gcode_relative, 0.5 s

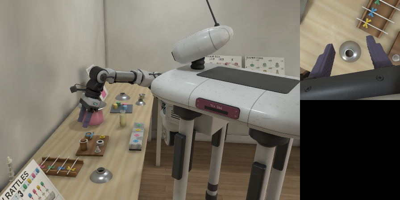R 594 227 287, 12 37 -92, 95 -31 0, 55. Base. Camera -300 865 793, 59 -73 -35, -77 -63 2

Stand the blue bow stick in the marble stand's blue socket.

G91 G1 X31.2 Y16.0 Z-41.0 A7.7 B-3.0 C-39.7 S55.4
